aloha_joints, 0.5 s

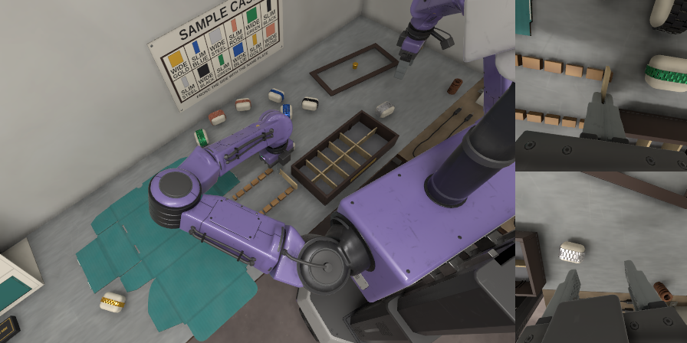R joints 152 -6 -27 104 38 -64 -43, 470 -389 152, 0 0 -100, 43 -90 0, 66. L joints 114 43 59 120 -58 -82 -74, 417 135 48, 0 0 -100, 19 -98 0, 3. Torso joints 655. Base. Camera -12 357 846, 48 -17 -86, -48 -87 -10
[1.994, 0.742, 1.026, 2.097, -1.009, -1.429, -1.298, 0.03, 2.652, -0.097, -0.478, 1.821, 0.664, -1.111, -0.755, 0.70, 0.655, 0.000, 0.000, 0.000]

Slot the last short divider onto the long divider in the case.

[2.081, 0.497, 1.155, 1.981, -0.760, -1.510, -1.179, 0.00, 2.653, -0.098, -0.478, 1.821, 0.664, -1.112, -0.753, 0.70, 0.655, 0.000, 0.000, 0.000]
